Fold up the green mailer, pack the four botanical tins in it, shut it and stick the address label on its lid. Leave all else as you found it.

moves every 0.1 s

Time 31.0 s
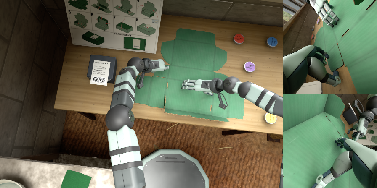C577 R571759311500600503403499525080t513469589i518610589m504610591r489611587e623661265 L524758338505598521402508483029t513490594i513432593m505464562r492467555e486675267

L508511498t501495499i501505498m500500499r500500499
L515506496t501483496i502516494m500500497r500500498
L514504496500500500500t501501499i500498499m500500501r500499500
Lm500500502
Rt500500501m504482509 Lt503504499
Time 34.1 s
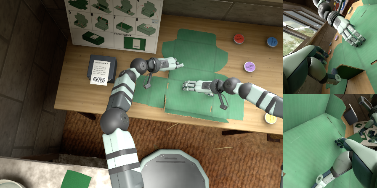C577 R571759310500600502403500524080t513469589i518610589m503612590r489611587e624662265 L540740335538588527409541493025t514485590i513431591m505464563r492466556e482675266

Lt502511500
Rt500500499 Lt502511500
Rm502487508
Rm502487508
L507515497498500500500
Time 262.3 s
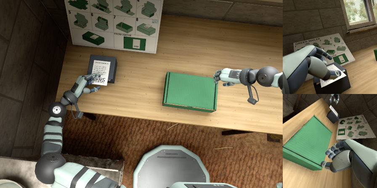C577 R587723311500600500408500539020t512523604i518556605m503556605r490556602e609626259 L457729314575558533491557419025t512487605i513435605m505463562r492466555e435679231

L497518499
L500516498
L501514499500499500500
L501512499t500498500i500502500
L502506501t500495500i500503500
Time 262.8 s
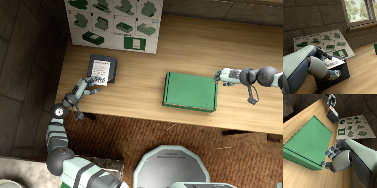C577 R587723311500600500408500539020t512523604i518556605m503556605r490556602e609626259 L455739314574558533491557419024t513486605i513435605m505463562r492466555e439689234

L502502502t501491499i501507499m500500498r500500498
L502499504t500497500i500502500m500500501r500500501
L502498503t500499500i500501500m500500501r500500501
L502498502t500495499i500505500m500500499r500499500
Lt500501500i500501500m500500501r500499500
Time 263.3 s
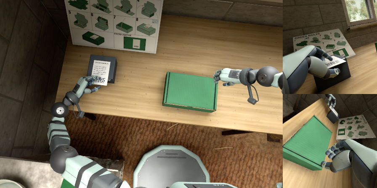C577 R587723311500600500408500539020t512523604i518556605m503556605r490556602e609626259 L455739316574558533491557418017t513481605i513439605m505463562r492466556e440691236

Lm500500501r500500501
Lt499500500i499500500m500500501r500501500
Lt500496500i500504500
hold
Lt500496500i500504500
Lt500496500i500504500
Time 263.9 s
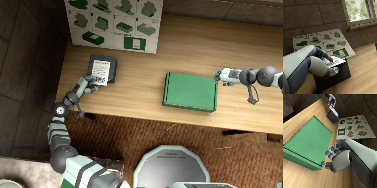C577 R587723311500600500408500539020t512523604i518556605m503556605r490556602e609626259 L455739316574558533492557418010t513476604i513444605m505464563r492467555e440691236

Li500504500
Lt500497500i500504500
Lt499496500i500504500
Lt500496500i501504500
Lt500496500i501504500
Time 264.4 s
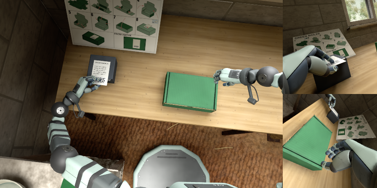C577 R587723311500600500408500539020t512523604i518556605m503556605r490556602e609626259 L455739316574558533492557418003t513472605i513449605m505464563r492467555e440691236

Lt500495500i500499500
Lt500498499i500502499
Lt500494498i500506498m500500499
Lt501491497i501510497m500500497r500500498
L501497499t501492497i501508497
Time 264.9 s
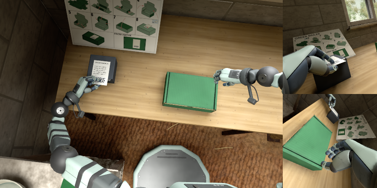C577 R587723311500600500408500539020t512523604i518556605m503556605r490556602e609626259 L455739316574558533492557419001t512471605i513451605m505463562r492467555e440691236

L501487501m500500497r500500497
L502476503t501492497i501508497m500500497
L503469504501500500500t501492497r500500498
L505469503503500500500t500495499m500500497r500500498
L508470504504500499500t500499500i500501500r500500498
